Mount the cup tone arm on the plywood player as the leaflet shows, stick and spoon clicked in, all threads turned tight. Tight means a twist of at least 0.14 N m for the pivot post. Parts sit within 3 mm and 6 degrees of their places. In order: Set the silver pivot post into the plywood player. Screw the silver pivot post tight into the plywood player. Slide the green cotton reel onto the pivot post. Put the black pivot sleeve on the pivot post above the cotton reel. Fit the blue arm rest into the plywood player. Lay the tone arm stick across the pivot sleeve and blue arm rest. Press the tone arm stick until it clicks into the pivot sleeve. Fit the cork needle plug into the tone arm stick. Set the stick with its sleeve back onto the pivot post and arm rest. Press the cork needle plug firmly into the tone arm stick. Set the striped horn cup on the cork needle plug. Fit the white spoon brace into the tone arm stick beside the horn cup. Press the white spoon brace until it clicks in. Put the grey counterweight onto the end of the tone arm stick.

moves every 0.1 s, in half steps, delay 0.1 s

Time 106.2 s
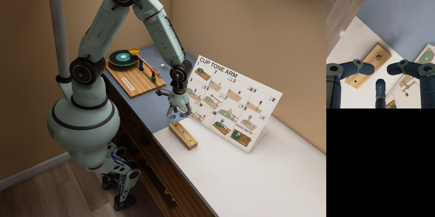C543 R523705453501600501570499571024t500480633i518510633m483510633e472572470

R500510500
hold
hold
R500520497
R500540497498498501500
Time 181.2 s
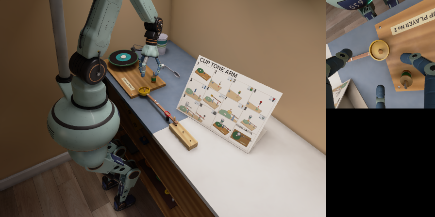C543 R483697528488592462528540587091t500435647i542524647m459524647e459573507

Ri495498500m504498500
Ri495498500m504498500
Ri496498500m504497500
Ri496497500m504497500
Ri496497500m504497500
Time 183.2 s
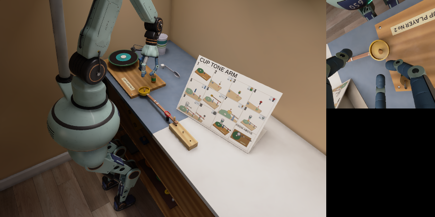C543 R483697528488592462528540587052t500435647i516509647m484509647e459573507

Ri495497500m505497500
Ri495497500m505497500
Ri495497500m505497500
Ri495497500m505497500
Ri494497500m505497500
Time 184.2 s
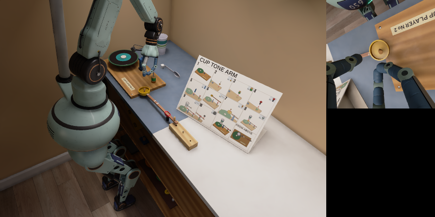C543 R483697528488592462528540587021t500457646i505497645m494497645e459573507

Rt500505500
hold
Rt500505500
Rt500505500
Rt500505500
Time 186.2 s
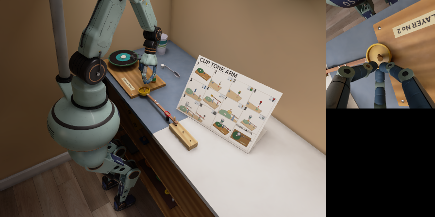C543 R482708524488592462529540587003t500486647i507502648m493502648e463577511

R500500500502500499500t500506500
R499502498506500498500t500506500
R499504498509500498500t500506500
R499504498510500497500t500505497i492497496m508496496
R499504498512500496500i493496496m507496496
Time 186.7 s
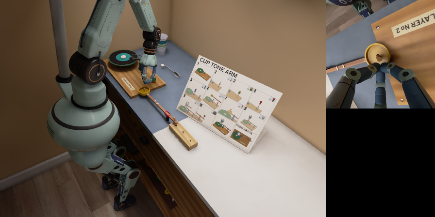C543 R482708524489593465529537588000t500491648i507503648m493504648e462576510

R499504498512500496500t500504497i494496496
R499504498512500496500t500505498i493496496m507496496
R499506498510500497500
R499506498510500497500
R500504500512498496500
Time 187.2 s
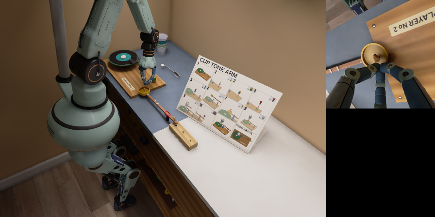C543 R482710523492597475530526592000t500492647i506503648m494503648e461574506

R499504498512498496500
R499504498512500496500m506496496
R499504498512500496500i494497496
R497506500510500497500
R498508501509500498500
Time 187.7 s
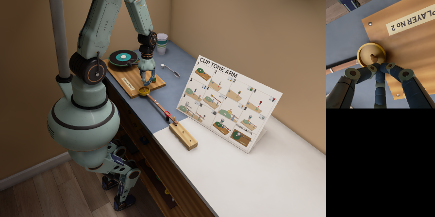C543 R482711523496599487530513594000t500492647i506503648m494503648e459571503

R500512500506500498500
R499514498504500499500
hold
R500502500
hold
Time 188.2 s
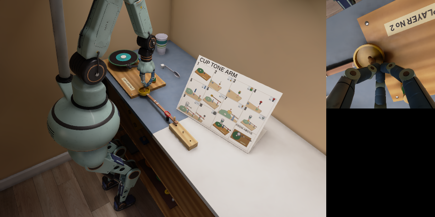C543 R482714523497600491530509595000t500492647i506503647m494503647e460572503

hold
R501498494m505496497
R499496488
R497498490i495496497
R498502494
R500506497
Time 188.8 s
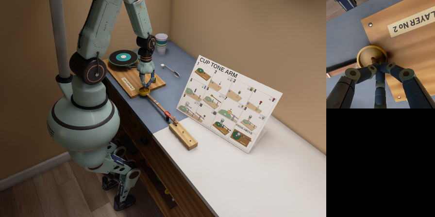C543 R481713522497600491530509595000t500492647i506503647m494503647e460571502

R500506497
R500506497t500504498
R499506496
R499508496t500503498m505496497
R498508497i495497497
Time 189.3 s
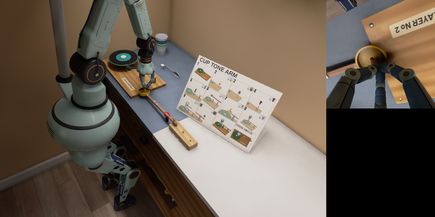C543 R481714521497600491530509595000t500493647i507503647m494503648e461572502

hold
Rt500510494i485491489m514491489
Rt500526480i467480466m533480466
Rt500538464i457475439m543475439
R500500500t500535468i460477447m540477447
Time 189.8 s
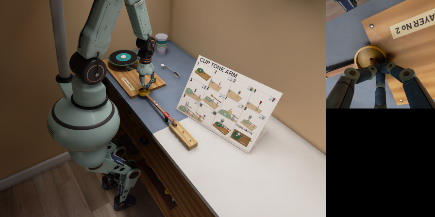C543 R481715521497600491530509595000t500494646i505503646m495503646e461572502

R502490503t500529475i464479458m536479458
R502480506t500523481i469482468m531482468
R502478506t500517487i475486477m525486477
R502480506t500512491i482490484m518490484
R502488503t500506496i489494492m510494492
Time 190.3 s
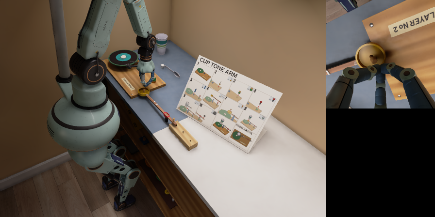C543 R481711522497600491530509595000t500494644i505502645m495503645e459571501

R501496502t500494502i504502502m496502502
Rt500494502i505503502m495503502
hold
Ri501501501m498501501
hold
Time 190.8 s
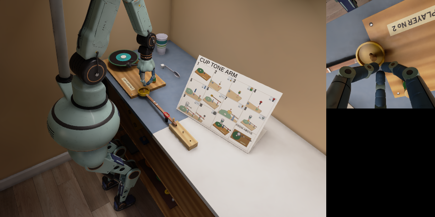C543 R482710522497600491530509595007t500487646i510505647m490505647e458570500

Rt500501500i498499500m501499500
Rt500507496i489494492m511494492
Rt500524483i469483470m531482471
Rt500535468i460477446m541477446
Rt500533470m538479449
Rt500527477i466481460m534481460
Rt500521483i471484469m530484469
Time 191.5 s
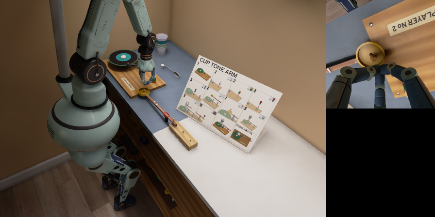C543 R482710522497600491530509595000t500492642i505501642m495501642e458570500

Rt500516488i476486477m524487478
Rt500511492i483490484m517490485
Rt500505496i490494491m510494492
Rt500499499i497498497m503499497
Rt500493503i505503503m495503503
R500492500t500493503i506503503m494503503
R500470500t500488503i512507504m487507504
R503446500500504497500t500481502i520512503m480512503
R507422502504512495500t500479501i523514502m478514502
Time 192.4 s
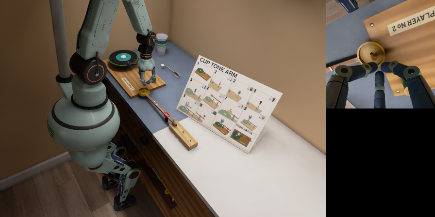C543 R482707522497600491530509595011t500483645i511504645m488504645e456569498

R513408508507520492500t500485501i517511501
R524412515512532486500i509506500m491506500
R532424519515542481500t500499501i502502500m497502500
R533438520520546480500m500501500
R534448522524548482500t500501500i499500500m501500500
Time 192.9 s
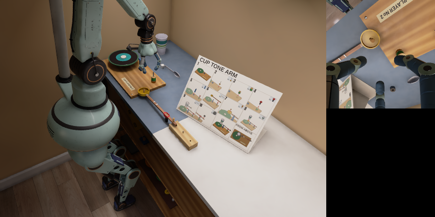C543 R487685525507600500552497585058t500463646i533518647m467518647e440561482

R536456521525548483500i499500500
R536458521526548485500t500501500i499500500m501500500
R534458522529546485500i499500500m501500500
R534458522530544487500m501500500
R534458522532544489500t500501500i499500500m502500500
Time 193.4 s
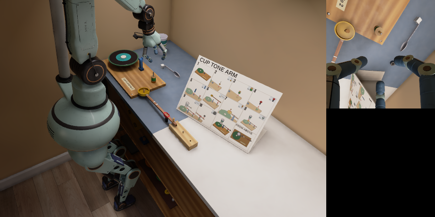C543 R496673531523596515580473554056t500464647i532518647m468518647e431560474

R536458521533544490500
R535460519536542491500
R533458520538540494500
R533458520539540495500
R534458522539538495500
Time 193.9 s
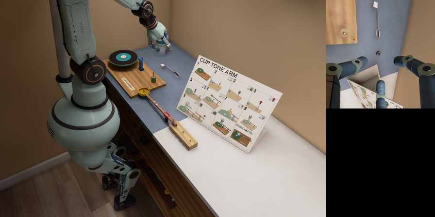C543 R507660537542585532589455501054t500465647i531518647m470518647e425559470

R534460522540538497500
R533462520542534499500
R528466517537528499500
R521474511527520499500
R510488507514510499500
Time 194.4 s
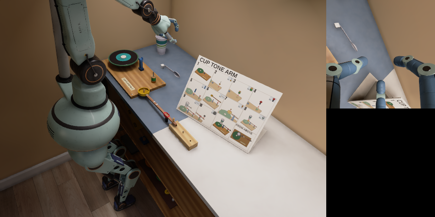C543 R516649543556570545582462456054t500465647i531518647m470518647e424559469

hold
hold
R500500500500500500500
B496500500
B489500500
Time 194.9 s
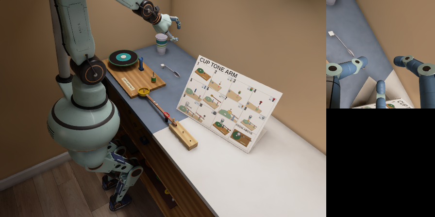C543 R517647544558567547580465450054t500465647i531518647m470518647e424559469

B479500500
B468500500
B459500500
B452500500
B445500500
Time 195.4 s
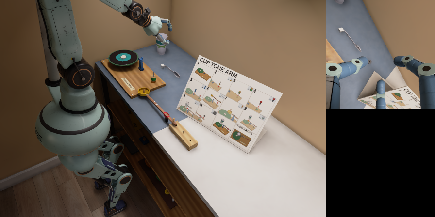C543 R504647536558567547580465450054t500465647i531518647m470518647e413559462

B439500500
B435500500
B433500500
B433500500
B433500500
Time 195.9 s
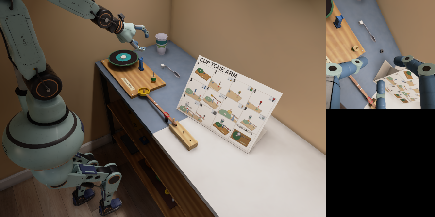C543 R478647519558566547580465450054t500465647i531518647m470518647e385560444

B436501500
B439501500
B445500500
B452500500
B459500500
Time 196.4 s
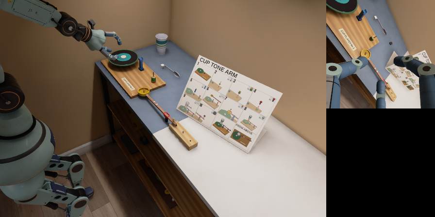C543 R447647498558566547579465450054t500465647i531518647m470518647e356560425

B468500500
B477500500
B487500500
hold
hold
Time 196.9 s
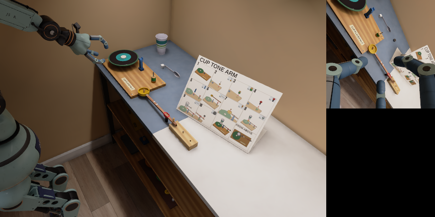C543 R435647491558566547579465450054t500465647i531518647m470518647e342559416

hold
hold
hold
hold
hold
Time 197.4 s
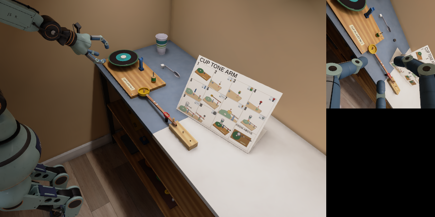C543 R436647491558567547580465450054t500465647i531518647m470518647e342559416

R513518508506510511500
R527536512513522523500
R539552518517532532500
R544560522521538537500
R546562520521540537500
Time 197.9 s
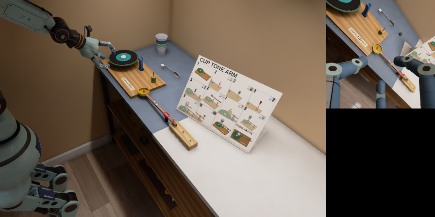C543 R442656494553573543573486434054t500465647i531518647m470518647e351560423

R546562520519542535500
R546562520517544535500
R547562522517546535500
R547562522515546533500
R546562520513546533500
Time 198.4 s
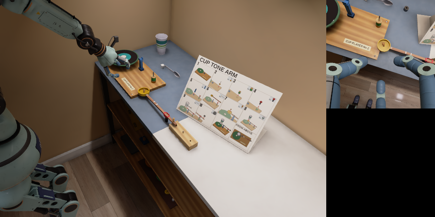C543 R455673500543583537539520410054t500465647i531518647m470518647e372566437

R546562520511548532500
R546560520510548530500
R546562520510550530500
R546564520510552530500
R544566522508550527500
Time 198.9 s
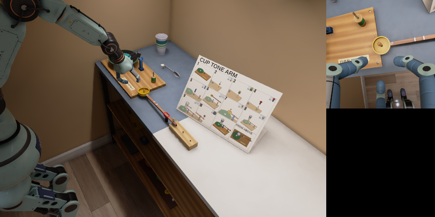C543 R466689505532590530493533406054t500465647i531518647m470518647e391578449

R540568520505546524500
R527562512502532516500
R514552505500516507500
R504528502
R500510500
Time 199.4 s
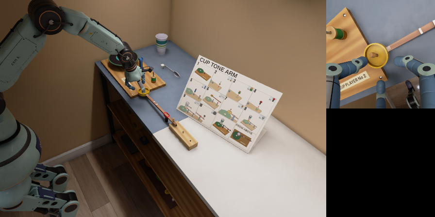C543 R474707509523594523455532416054t500465647i531518647m470518647e404593457

hold
hold
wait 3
R501498502
hold
hold
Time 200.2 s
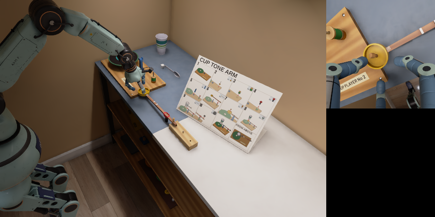C543 R475707510523594524456532416054t500465647i531518647m470518647e404593458

hold
R501514504504500502500
R503526508507500502500
R504528509507500502500
R503526508505500504500
R504522505
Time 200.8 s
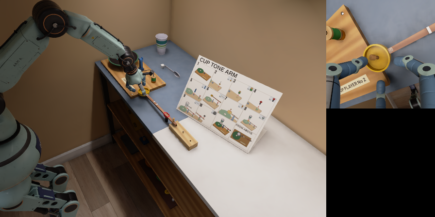C543 R475711511522594527455534417054t500465647i531518647m470518647e407596458

R504516505
R504512505502500499500
R502512503
R501508502
hold
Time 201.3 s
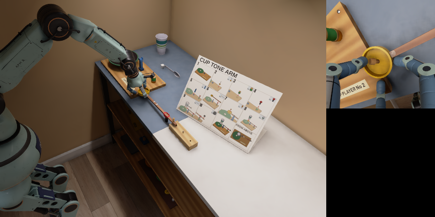C543 R476716512521593529455535418054t500465647i531518647m470518647e409600460

hold
Rt500506500i494497500m505496500
Rt500505500i497498500m503498500
Rt500505499i494497498m506496498
Rt500504500i496498500m504498500
Rt500501500i499500500m504498500
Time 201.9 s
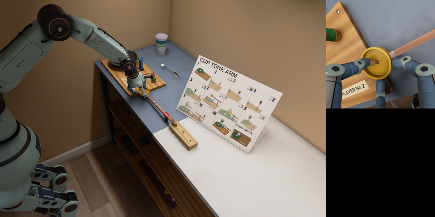C543 R476716513522593529455536418046t500470647i527516647m473515646e409600460

Rt500499501i501500501m503498501
Rt500501500i499499500m500499500
Rt500505498i494496498m504498498
Rt500509497i490494496m508496496
Rt500510496i488493495m510494495
Rt500509497i490493496m509494496
Rm508494497
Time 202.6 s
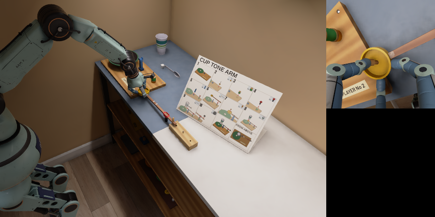C543 R476716513522593529455536418038t500472646i524515646m478513645e409600460

Rm507495498
Rt500505499i497496499m502498500
Rt500504499i497495499m502498499
Rt500502500i496497499m503498499
hold
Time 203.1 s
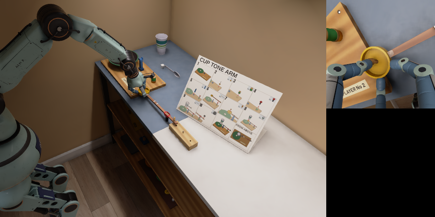C543 R476716512522593529455536418035t500475645i523514646m479512645e409599460

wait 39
Rt500502500i497497499m502498499
Rt500499500i500499500m499500500
Rt500497501i502500501m496502501
Rt500496501i503501501m495502501
R500506500498500501500
R500506500497500502500t500497501i503500500
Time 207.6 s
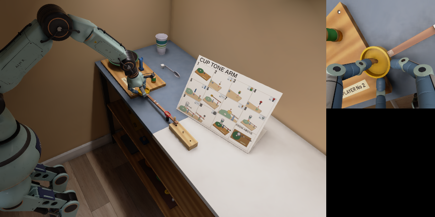C543 R476716512522593529455536418039t500472646i524515646m477514646e409599460

R501506502495500504500i501500500
R501506502494502502500
R500506500494502502500t500501500
R500506500495500504500t500502500
R502506499495500504500t500503500
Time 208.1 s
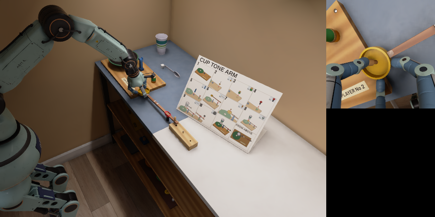C543 R476717513520595525454532417045t500468647i526515647m475514646e409601461

hold
Rt500504499
Rt500505499
Rt500504499i498499500m502499500
R497508500t500508498i492495498m507496498
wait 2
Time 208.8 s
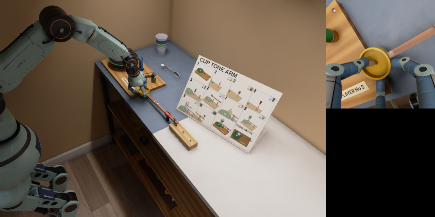C543 R476717513519595524454530417044t500468647i526515647m475514646e409601461

Ri494496498m503498499
R497508500497500502500i495496498
R498510501494500505500
R500512500494500505500
R499514498494500505500
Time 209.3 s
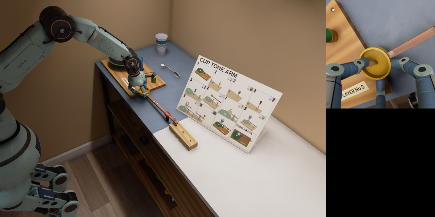C543 R476717513519596523453529416041t500468647i524515647m478513646e410602461

Ri495495498m503497499
R499514498495500504500
hold
Ri496495498
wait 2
Ri496494498
Rm502497499
hold
Rt500508498
hold
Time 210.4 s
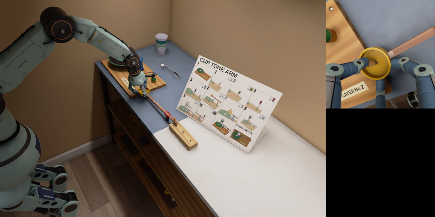C543 R476717513517596521453526416041t500468646i524514646m477512646e410603462

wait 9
Ri496494498
hold
hold
Rt500509498m502497499
hold
hold
R497512500500500500500
R497508500504500499500
R496506498506500498500
R496502498506500498500i496494498
R497500500505500496500
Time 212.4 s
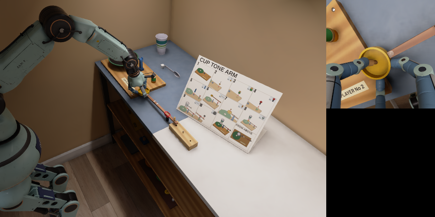C543 R476717513519595525454531417041t500468646i525514646m478512646e409601461

R497500500505500496500t500508498
R497498500
R500498500503500500500
hold
Ri495494498
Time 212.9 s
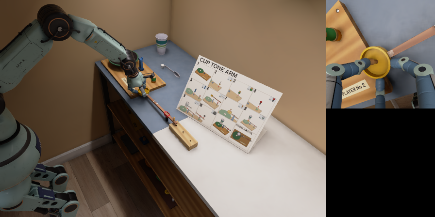C543 R476716513521594528454535418039t500471646i525514646m478512646e409600460

R500502500t500505499
hold
Rm503498499
hold
hold
R500504500497500500500
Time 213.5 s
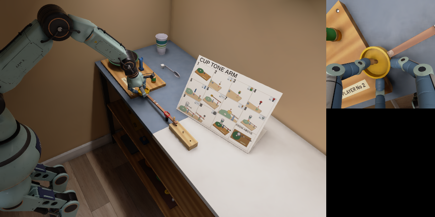C543 R476716513521594528454535418039t500470646i524513646m478512646e409600460

R501504502496500501500m502499499
R501506502495500504500
hold
Rm503498499
hold
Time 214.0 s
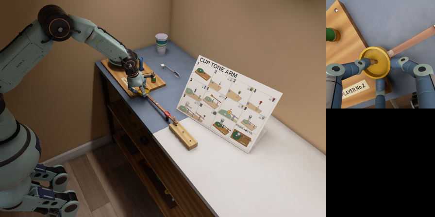C543 R476716513520594526454533417039t500471646i524513646m478512645e409600460

hold
R500508500497500502500
R501510502494500502500
Ri495495498m502499499
R500512500495500504500
Ri494495497
hold
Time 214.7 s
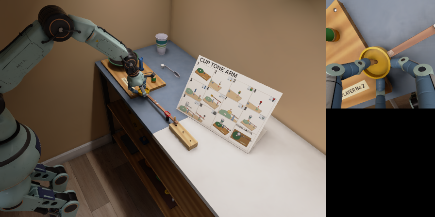C543 R476716513520595524454531417039t500471646i524514646m478512645e409601461

hold
hold
hold
Rt500504499
Rm503498499
hold
Ri495495498
R500510500
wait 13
Ri494495498
hold
R500512500
R500512500497500502500
R500514500495500504500
R501516502494500505500
